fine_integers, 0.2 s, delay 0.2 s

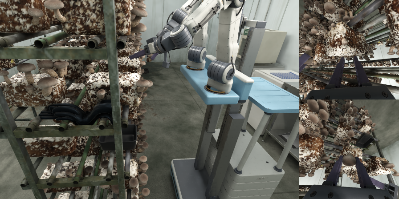R 628 83 1384, 60 23 -77, -35 94 1, 38. L 714 189 1408, 70 -55 -45, 64 77 5, 29. Camera 717 974 1604, -9 -88 -47, -100 8 3
62841,8340,138398,-4276,24208,1673,3780,71408,18882,140835,7313,19242,-3824,2898

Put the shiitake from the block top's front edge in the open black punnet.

60376,16112,130923,-4283,24002,865,3232,68382,27208,142900,6706,20061,-3136,3948
